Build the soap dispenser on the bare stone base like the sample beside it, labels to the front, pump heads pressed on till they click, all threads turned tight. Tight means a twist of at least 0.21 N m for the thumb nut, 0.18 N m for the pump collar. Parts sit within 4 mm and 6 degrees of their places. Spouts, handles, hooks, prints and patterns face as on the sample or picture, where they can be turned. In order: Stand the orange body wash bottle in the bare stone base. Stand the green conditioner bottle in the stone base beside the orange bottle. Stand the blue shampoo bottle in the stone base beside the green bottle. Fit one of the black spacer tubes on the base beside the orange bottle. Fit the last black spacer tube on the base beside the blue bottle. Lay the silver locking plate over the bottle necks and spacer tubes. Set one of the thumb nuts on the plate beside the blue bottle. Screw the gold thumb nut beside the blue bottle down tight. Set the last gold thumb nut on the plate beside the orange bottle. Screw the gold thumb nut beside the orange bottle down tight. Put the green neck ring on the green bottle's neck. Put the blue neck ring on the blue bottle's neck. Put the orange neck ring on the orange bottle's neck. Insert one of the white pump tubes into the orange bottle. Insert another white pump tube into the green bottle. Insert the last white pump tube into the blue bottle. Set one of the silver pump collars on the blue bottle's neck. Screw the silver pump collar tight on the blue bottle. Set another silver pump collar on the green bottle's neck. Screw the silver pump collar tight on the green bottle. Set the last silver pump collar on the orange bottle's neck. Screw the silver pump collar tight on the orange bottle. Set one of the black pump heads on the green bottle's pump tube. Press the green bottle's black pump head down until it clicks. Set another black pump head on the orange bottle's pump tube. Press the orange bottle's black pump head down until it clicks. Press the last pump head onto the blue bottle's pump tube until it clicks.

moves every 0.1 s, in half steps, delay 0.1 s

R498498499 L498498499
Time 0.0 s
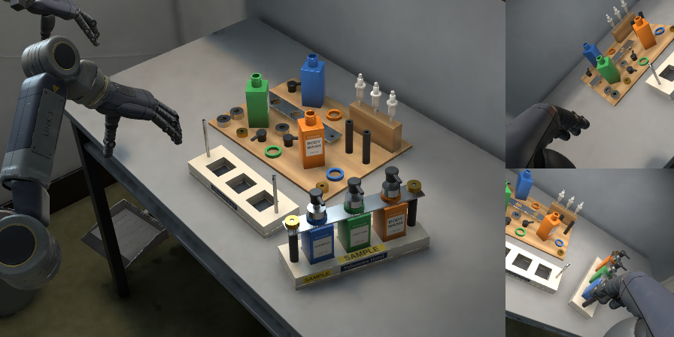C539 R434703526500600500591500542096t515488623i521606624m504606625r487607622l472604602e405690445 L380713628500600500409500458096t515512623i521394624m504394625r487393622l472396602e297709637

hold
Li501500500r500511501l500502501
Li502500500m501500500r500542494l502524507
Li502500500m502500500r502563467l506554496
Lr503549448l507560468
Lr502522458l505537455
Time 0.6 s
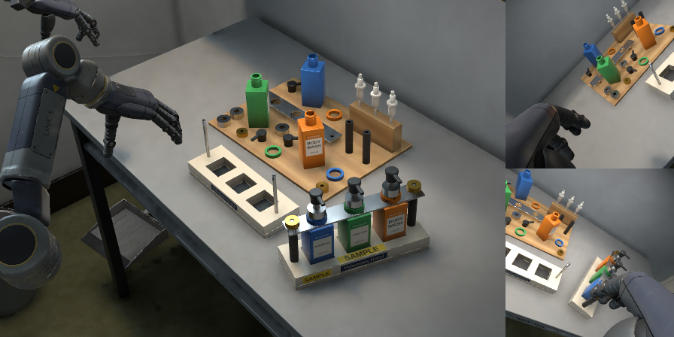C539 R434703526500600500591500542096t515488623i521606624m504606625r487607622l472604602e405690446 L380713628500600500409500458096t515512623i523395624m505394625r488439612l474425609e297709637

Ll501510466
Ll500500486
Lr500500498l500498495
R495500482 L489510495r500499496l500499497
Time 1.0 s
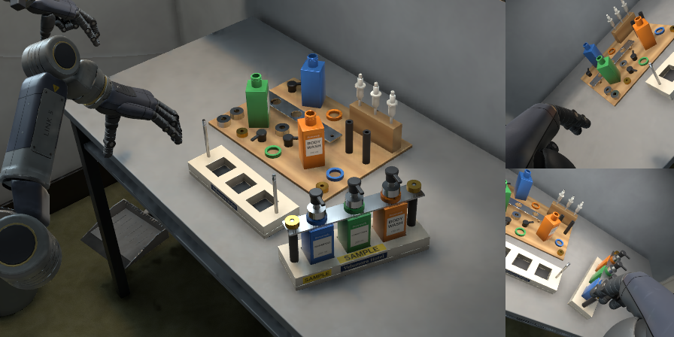C539 R434703526500600500591500542096t515488623i521606624m504606625r487607622l472604602e405690446 L380713628500600500409500458096t515512623i523394624m506394625r490461571l478462563e297709637

R492500457500498500500 L474526488r500499496l501500498
R486498429500496500500 L466532483r500500498
R482498405500494500500 L466530483r500500499
R483500394500492500500e415526429 L477520488
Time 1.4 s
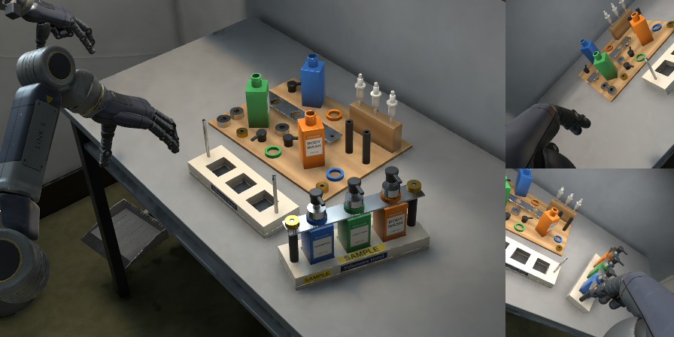C539 R433703517500600500590500543096t515488623i521606624m504606625r487607622l472604602e399693439 L376718627500600500409500458096t515512623i523394624m506394625r490460567l479461560e292714632

R484500392500494500500e406526435
R484500395500494500500e407526449
R484498395500494500500e408526462
R483498394499494502500e411524471
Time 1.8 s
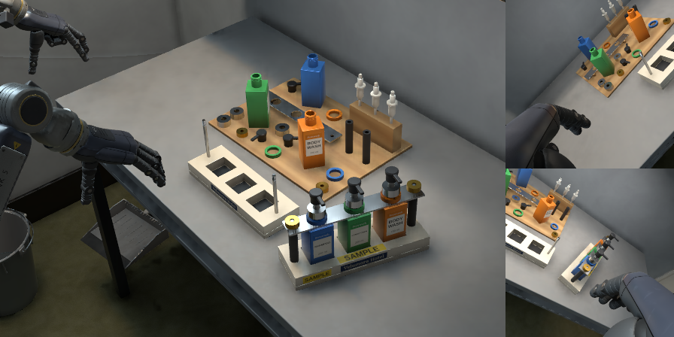C539 R430703493500600500588500548096t515488623i521606624m504606625r487607622l472604602e378699425 L373720625500600500409500458096t515512623i523394624m506394625r490460567l479461560e289717629

R481498393499494502500e418520480
R481500393500492500500e425516487
R483500394500492500500e434512491
R484498392498494499500e447510497
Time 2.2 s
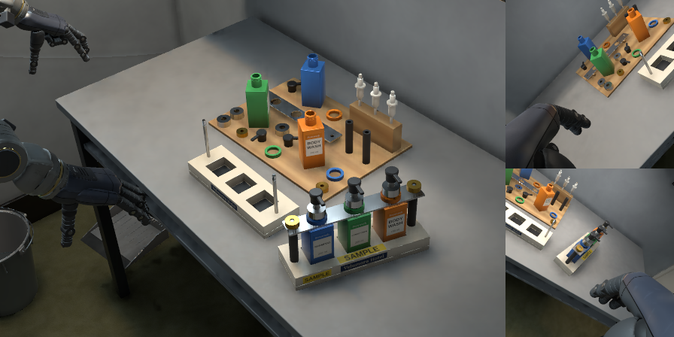C539 R426703467500600501585499553096t515488623i521606624m504606625r487607622l472604602e356705420 L373720625500600500409500458096t515512623i523394624m506394625r490460567l479461560e289717629

R483500394497494501500e469516508
R483500397499494502500e478512508
R483500397500494500500e486506503
R484500411498494499500e496504502
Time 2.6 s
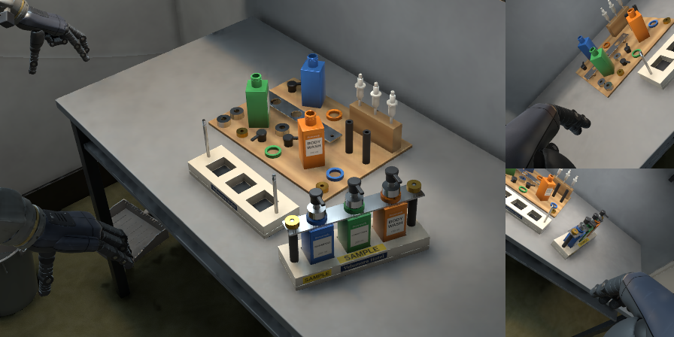C539 R422703443500600501583500557096t515488623i521606624m504606625r487607622l472604602e350707421 L373720625500600500409500458096t515512623i523394624m506394625r490460567l479461560e289716629

R489498436e503500499
R492498464499498502500e504496498 L497500501
R496498488499498502500
R498498499
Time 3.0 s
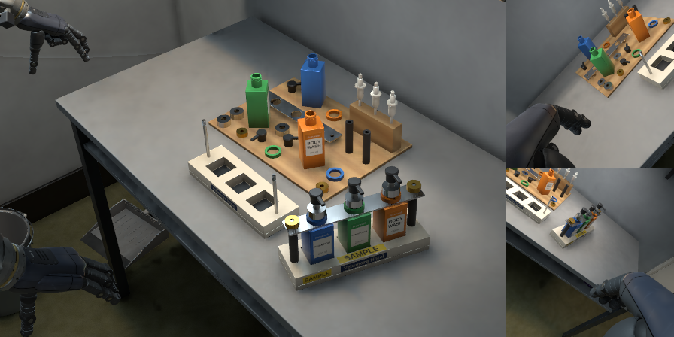C539 R421703431500600501581500559096t515488623i521606624m504606625r487607622l472604602e350708421 L373720625500600500409500458096t515512623i523394624m506394625r490460567l479461560e289716629

hold
hold
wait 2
R496498500 L496498500
hold
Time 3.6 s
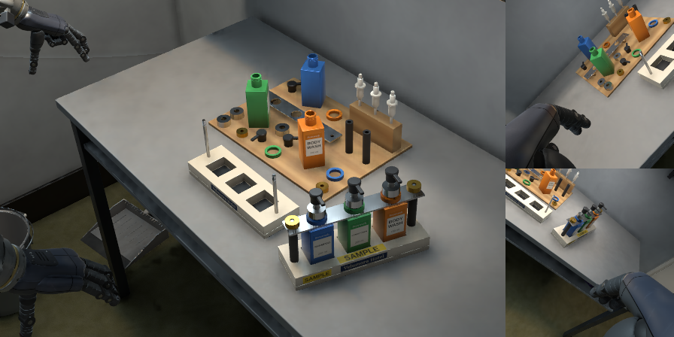C539 R421703431500600500581500559096t515488623i521606624m504606625r487607622l472604602e350707421 L373720625500600500409500458096t515512623i523394624m506394625r490460567l479461560e289717629

hold
R497498501
R497492501e502496501 L497494501e497492501
R497478501e502482501 L497480501e497478501
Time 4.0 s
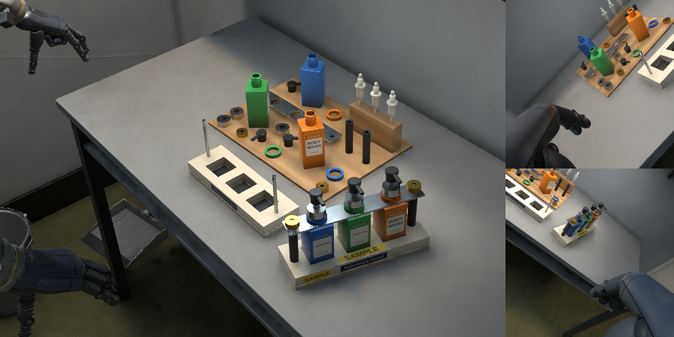C539 R420703431500600500581500559096t515488623i521606624m504606625r487607622l472604602e350707421 L373720625500600500409500458096t515512623i523394624m506394625r490460567l479461560e289717629

R497464501e500466500 L497464501e498464499
R497458501e499458502 L497458501e498458499
R497462501e499462502 L498462499e498462499
R497476501e500476500 L498476499e498476499
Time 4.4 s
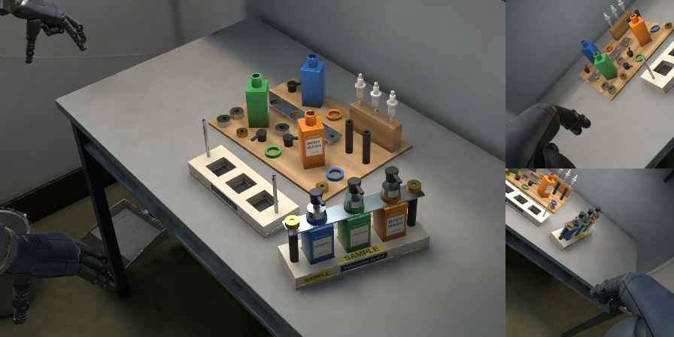C539 R420694431500600500581500559096t515488623i521606624m504606625r487607622l472604602e350699421 L373711625500600500409500458096t515512623i523394624m506394625r490460567l479461560e289707629

L497490501
hold
hold
hold
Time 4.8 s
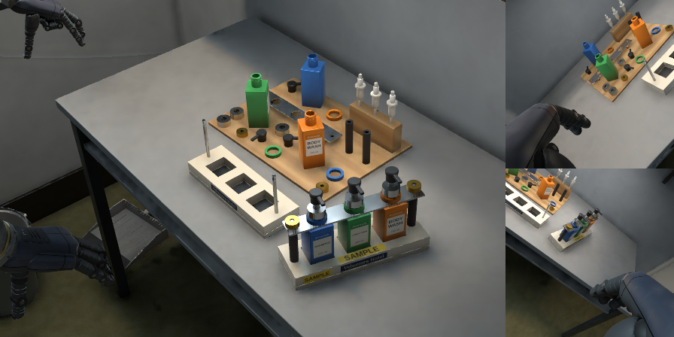C539 R420694431500600500581500559096t515488623i521606624m504606625r487607622l472604602e350698421 L373710625500600500409500458096t515512623i523394624m506394625r490460567l479461560e289706629

hold
B503500499
B511501496
B520502493
B529502489
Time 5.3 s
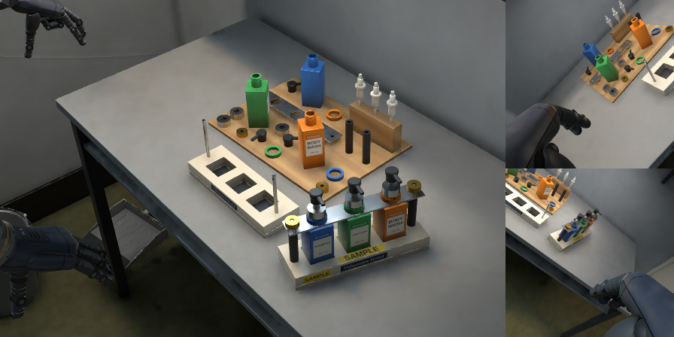C539 R421693431500600500581500559096t515488623i521606624m504606625r487607622l472604602e351698422 L374710625500600500409500458096t515512623i523394624m506394625r490460567l479461560e291706630

B537502487
R507500504 B543503484
B549503482
B553503480
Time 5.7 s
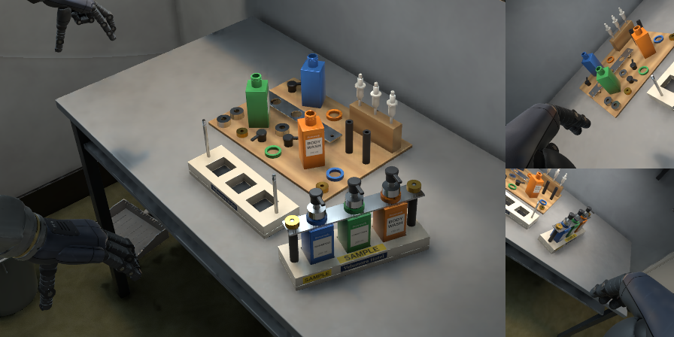C539 R431693434500600500583500555096t515488623i521606624m504606625r487607622l472604602e361698427 L393710630500600500407500462096t515512623i523394624m506394625r490460566l479461560e309706638

B557503479
B558503479
B559503479
B559503479
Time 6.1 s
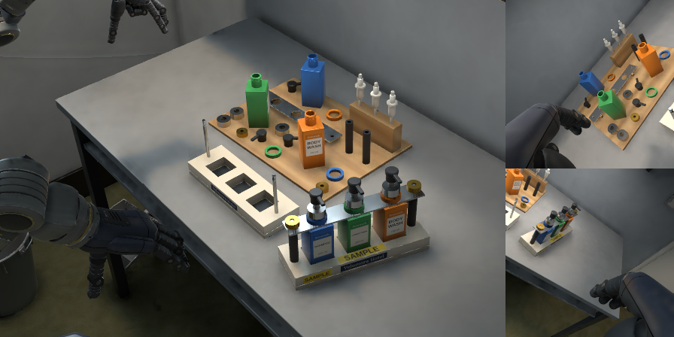C539 R448693438500600500587500550096t515488623i521606624m504606625r487607622l472604602e377697435 L422710636500600500405500468096t515512623i523394624m506394625r490460566l479461560e338706649

B557503479
B553503480
B548503482
B542503484
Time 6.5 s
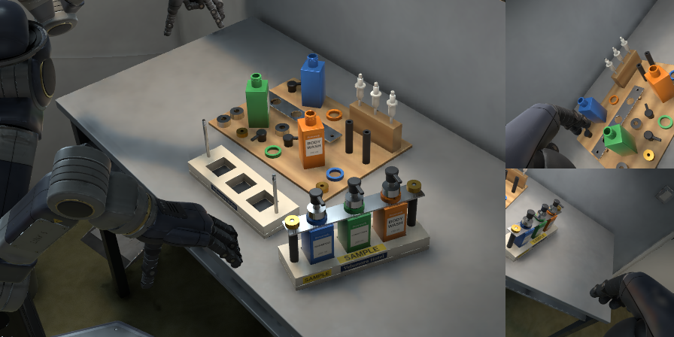C539 R465693440500600500590500544096t515488623i521606624m504606625r487607622l472604602e394697442 L452710640500600500403500474096t515512623i523394624m506394625r490460567l479461560e369706658

B535503487
B528502490
B520501493
B510501496
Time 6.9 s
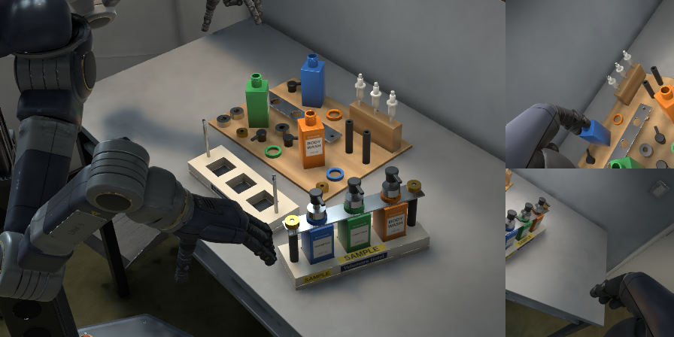C539 R477693442500600500592500540096t515488623i521606624m504606625r487607622l472604602e406697447 L472710641500600500402500479096t515512623i523394624m506394625r490460567l479461560e391706663

hold
hold
hold
hold
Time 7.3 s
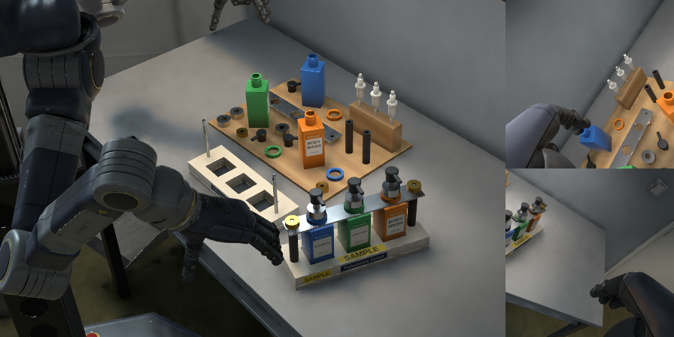C539 R476693441500600500592500540096t515488623i521606624m504606625r487607622l472604602e406697447 L473710641500600500402500479096t515512623i523394624m506394625r490460566l479461560e392706664

hold
hold
hold
hold
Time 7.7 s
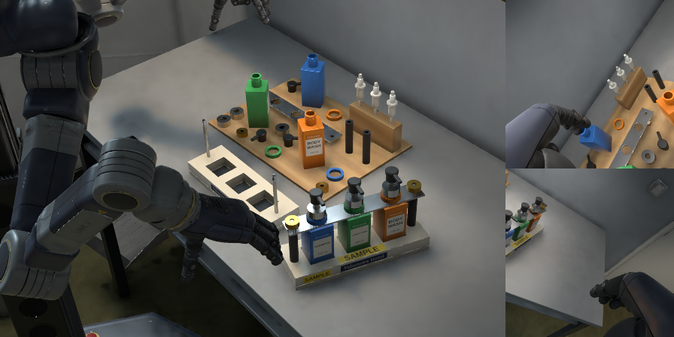C539 R478693441500600500592500540096t515488623i521606624m504606625r487607622l472604602e407697447 L474710641500600500402500479096t515512623i523394624m506394625r490460566l479461560e392706664

hold
E504507
E517530
E534560
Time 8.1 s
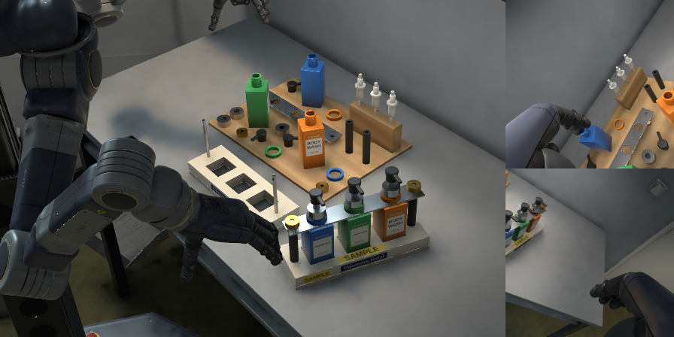C539 R477693441500600500592500540096t515488623i521606624m504606625r487607622l472604602e406697447 L473710641500600500402500479096t515512623i523394624m506394625r490460566l479461560e392706664

E547584
E550589
E540572
hold
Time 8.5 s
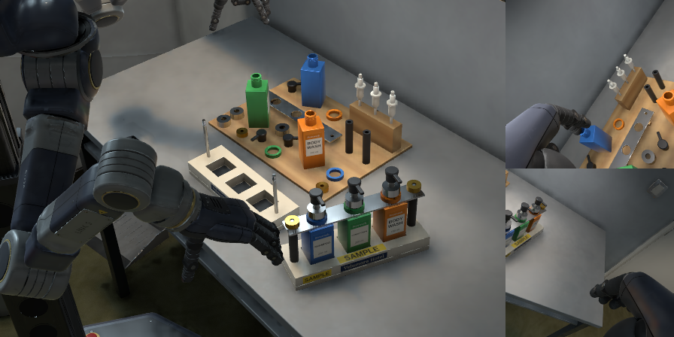C539 R477693441500600500592500540096t515488623i521606624m504606625r487607622l472604602e407697447 L474710641500600500402500479096t515512623i523394624m506394625r490460567l479461560e392706664

hold
hold
hold
hold
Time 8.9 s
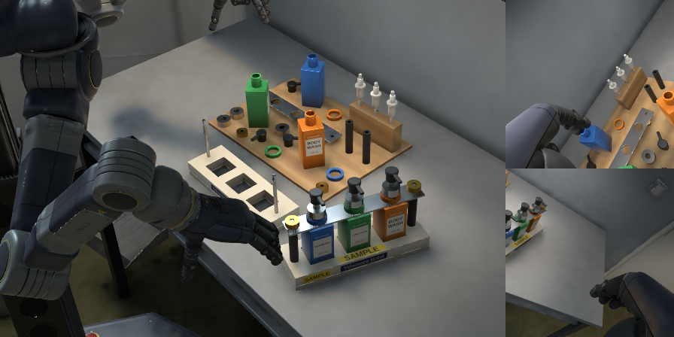C539 R477693441500600500592500540096t515488623i521606624m504606625r487607622l472604602e407697447 L474710641500600500402500479096t515512623i523394624m506394625r490460566l479461560e392706664

hold
hold
L507484493t500493501i500511501m500508500
L519476484t500488501i500515501m500512500
L536506469500498500500t500488501i501513500m500512500
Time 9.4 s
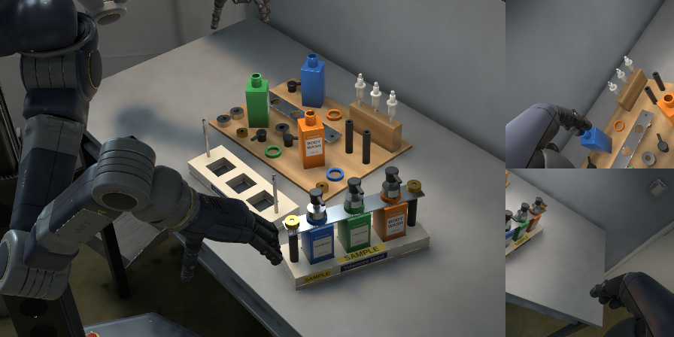C539 R477693441500600500592500540096t515488623i521606624m504606625r487607622l472604602e406697447 L475708640500600500402500479092t515508624i523402626m506399625r490460566l479461560e394705665

L551542455t500488500i501504500m500512500
L558560448t500494500i500505500m500505500
L559562446501498498500t500494500m500505500
L558562448t500494500l500500499e543510476
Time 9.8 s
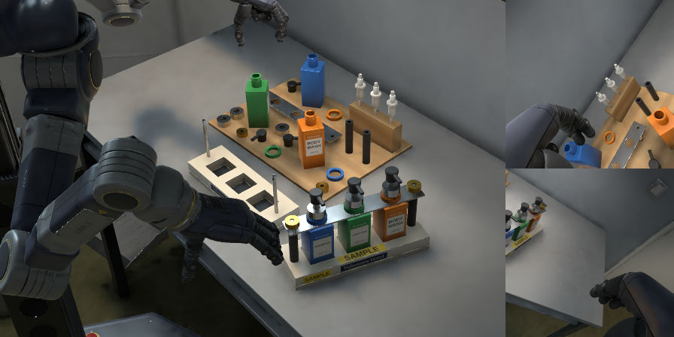C539 R477693441500600500592500540096t515488623i521606624m504606625r487607622l472604602e407697447 L487717630499600500402499478068t515495624i524412625m506411625r490460566l479461560e404706663

L560560449499498497500t501482499i500508500m500509499r500500497l500500498e543508476
L560562449498498499500t500495500i500503500m500503500r500500499l500500499e545508473
L558562448498498499500t500505500i500498500m500499500l500500501e545506470
L556562451i500496500r500499501e543506469
